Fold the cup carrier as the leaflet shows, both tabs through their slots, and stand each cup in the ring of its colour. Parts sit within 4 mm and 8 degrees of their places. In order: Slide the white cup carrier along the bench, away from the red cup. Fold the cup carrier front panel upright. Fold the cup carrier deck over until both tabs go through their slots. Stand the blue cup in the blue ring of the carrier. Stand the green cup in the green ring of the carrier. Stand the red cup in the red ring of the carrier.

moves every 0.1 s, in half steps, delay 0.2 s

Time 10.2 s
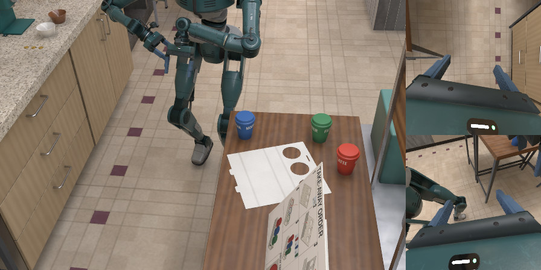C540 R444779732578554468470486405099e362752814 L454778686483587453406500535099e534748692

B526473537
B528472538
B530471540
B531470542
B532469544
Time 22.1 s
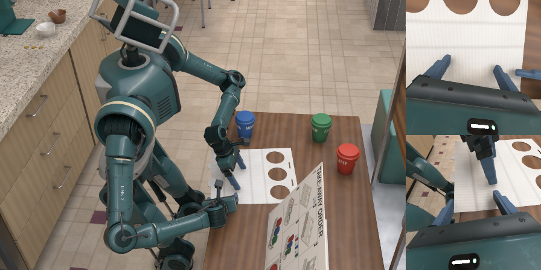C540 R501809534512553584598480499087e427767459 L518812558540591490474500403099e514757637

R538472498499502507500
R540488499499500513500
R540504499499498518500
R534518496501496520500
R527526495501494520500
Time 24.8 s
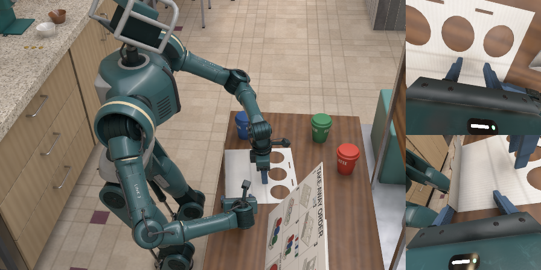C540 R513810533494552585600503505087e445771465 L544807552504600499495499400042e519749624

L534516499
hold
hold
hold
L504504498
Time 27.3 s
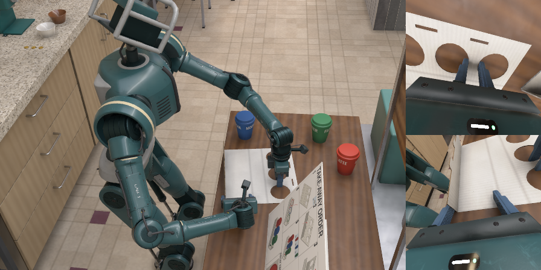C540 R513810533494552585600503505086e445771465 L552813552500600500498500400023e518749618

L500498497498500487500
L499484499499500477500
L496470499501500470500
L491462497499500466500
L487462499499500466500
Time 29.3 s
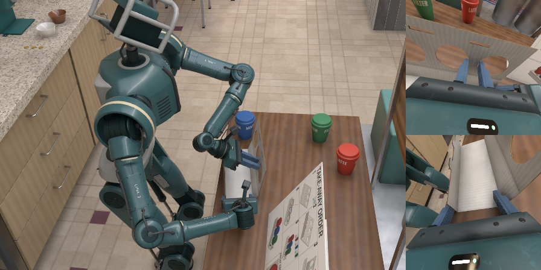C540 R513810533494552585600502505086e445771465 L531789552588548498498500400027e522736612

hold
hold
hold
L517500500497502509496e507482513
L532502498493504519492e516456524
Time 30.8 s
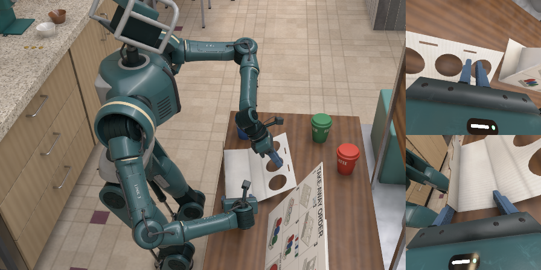C540 R514810533494552585600502505086e445771465 L555789551548585478492479402007e527721635

L552500494488508536500
L548506496490506534500
L537530496492506534500
L524556498495504534500
L507560498496502527500
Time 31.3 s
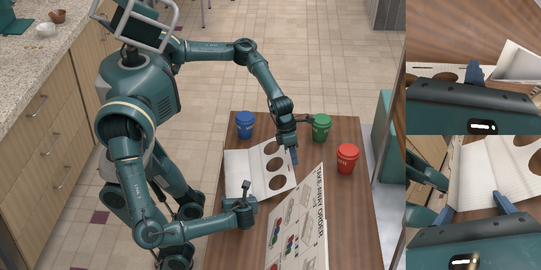C540 R514810533494552585600502505086e445771465 L568792550513593466495467406000e526725635

L493546499498502517500
R496526499 L480520501
L472492501501500499500
L460466501503500491500e505464532
L445452500503500489500
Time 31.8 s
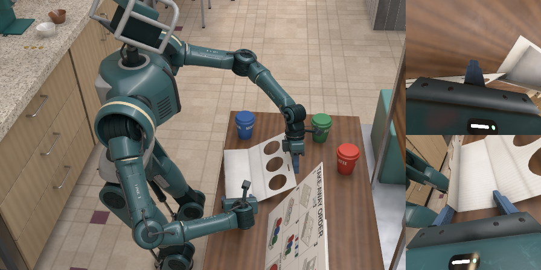C540 R514810533494552585600502505086e445771465 L565796550506594465497465406000e526730633

L435448499501500487500
L429452499500500486500
L424460499501500484500
L419468501501500484500
L415476502501502484500
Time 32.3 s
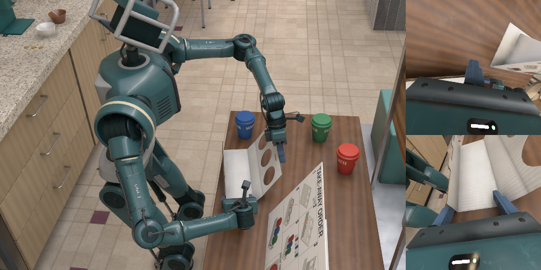C540 R514810533494552585600502505086e445771465 L550783550517592465493466406000e526719642

L415486502502500483500
L417496504501500484500
L419506503501500487500e504496487
L425514501500500492500e505500477
L432524499
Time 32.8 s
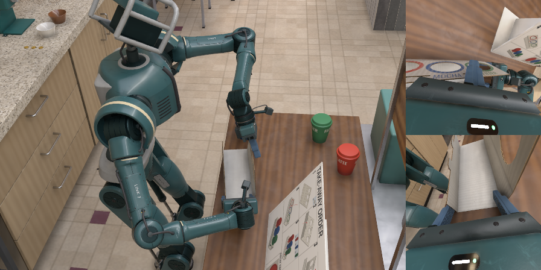C540 R513810533494552585600502506085e445771465 L526779550531588465488468406000e526715642

L439536500
L445546500
L453550500
L466550501
L477546501
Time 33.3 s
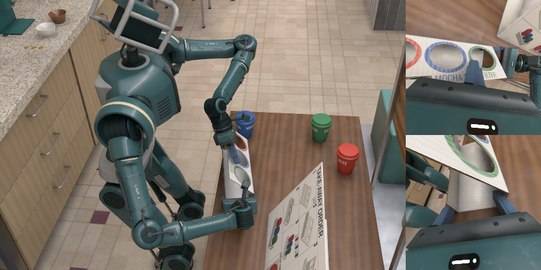C540 R513810533495552585600501505085e445771465 L513787550532588465487467406000e527722636

L484540499e498522490
L493526499
hold
hold
hold
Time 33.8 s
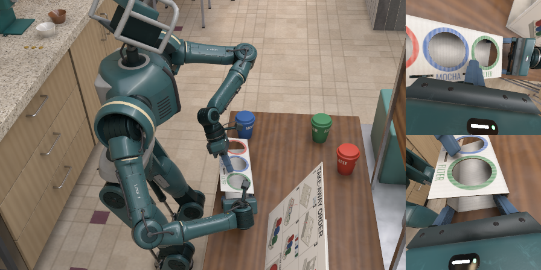C540 R513810533495552585600501505085e445771465 L509795550532588465487467406000e526727634

hold
L501508499
L501512499
L501516499
L501518499
L501520499
L501518499
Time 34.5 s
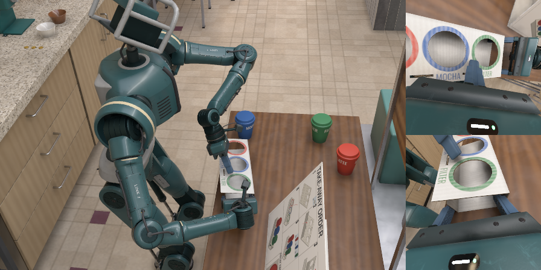C540 R513810533495552585600501505085e445771465 L508797550532588465487468406000e526729634

L503514500
hold
hold
R496510499497500506500
R494498494499500501500
R495494476 L503508500
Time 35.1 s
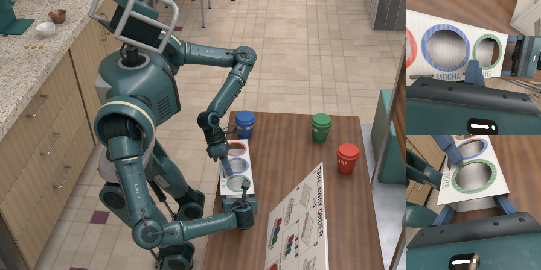C540 R513810533495552585600501505085e445771465 L508799550532588465487467406000e525730634

R499492452500500503500 L503502500
R501488435 L503482500
R501482435 L504456501501500501540e504468501
R500476445 L512432514503504500540e506444517
R499476458 L521428531504508498540e504436542
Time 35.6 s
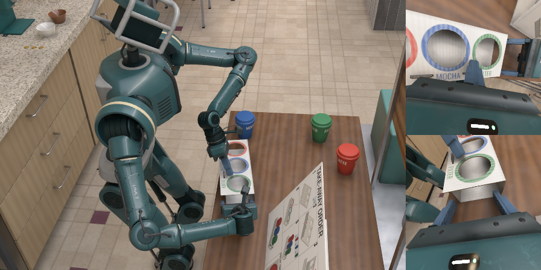C540 R513808523495552585600501506085e443767461 L509797550531588465487468406000e526728634

R501486476 L538450556508514497540e496442574
L551476576511518497540e485454594
R500500500 L559492589513522495540e474460605
L556494592513522495540e466466606
L548494595513522495540e457470600
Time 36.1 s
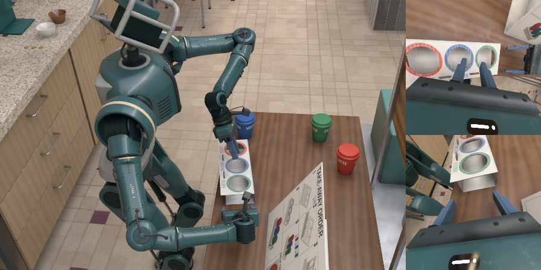C540 R513803515494552585600502506085e442764458 L518784563530590468476474406040e523714653

L538494599514524497540e449472600
R500500500 L527492603514524497540e442476593
L513494606513524495539e432482592
L500496608513524495500
L491494608514522497500
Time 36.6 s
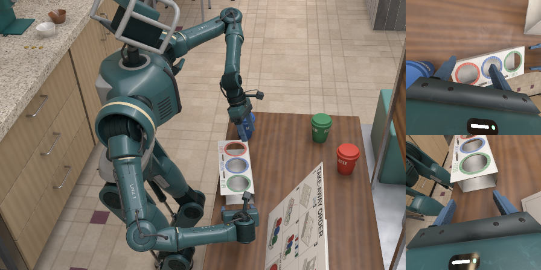C540 R513803515494552585600502506085e442764458 L528782590527592472456486411085e509707679

L487494604514522497500
L486494597513520495500
L486496578508516497500
L489498555507512498500
L495500528
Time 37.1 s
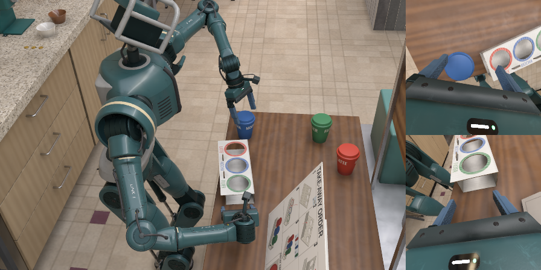C540 R513803515494552585600502506085e442764458 L525780617525594477439497420110e485711699

L500500511503502500500
hold
hold
L500500500
hold
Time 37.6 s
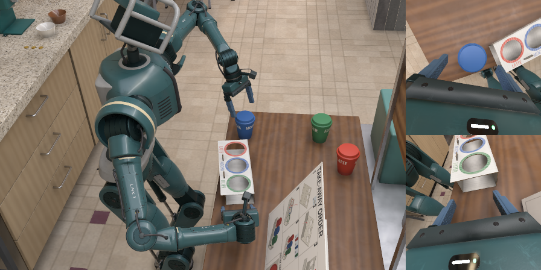C540 R513804515494552585600502506085e442764458 L525780622525595479436500423110e480712701

hold
hold
hold
L497500500
L497498500
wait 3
L507520496
L514540491500500500495
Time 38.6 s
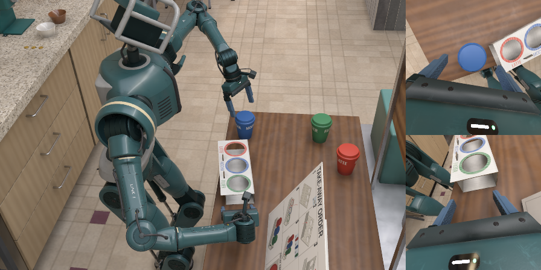C540 R513804515494552585600502506085e442764458 L524779622525595479436500423110e480712701

L514552491
L508552494500500500496
L503546497
L501538499
L500524500
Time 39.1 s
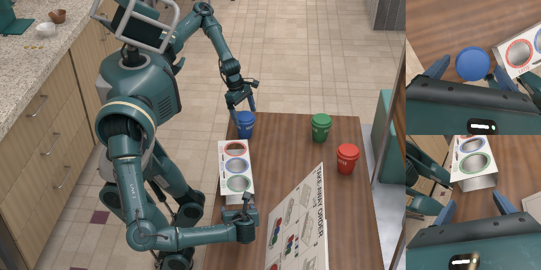C540 R513804515494552585600502506085e442764458 L527791621525595479436500423101e487713698

hold
hold
L500500500500500500475
hold
hold
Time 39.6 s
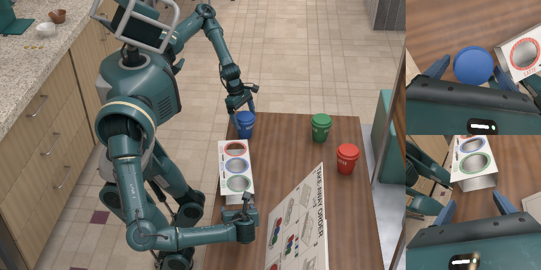C540 R513804515494552585600502506085e442764458 L527795621525595479436500423091e488714697

hold
hold
hold
L500500500500500500494
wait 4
L499474499
L498448493
L495430470
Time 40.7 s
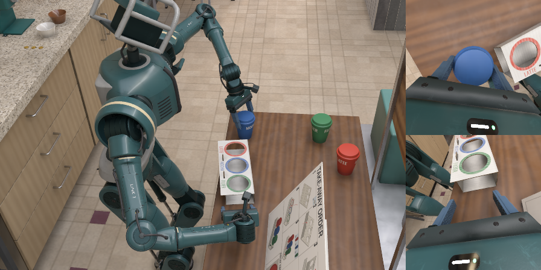C540 R513804515494552585600502506085e442764458 L527794621525595479436500423081e487714698

L489428445500502500500
L485442420
L483458407501504499500
L482470400
L480472399500502500500
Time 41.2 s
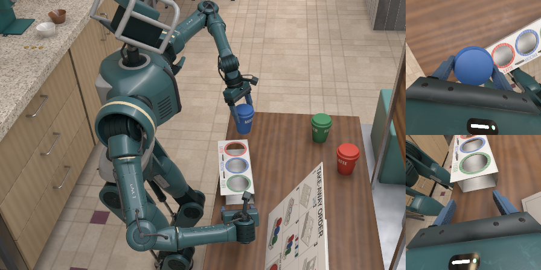C540 R513804515494552585600502506085e442764458 L524778607525595479435500424081e499708689

L480474399499502501500e577472399
L480474399500504500500e567472395
L482472400e555474392
L480476401e545482394
L484498413497502500500e533492404
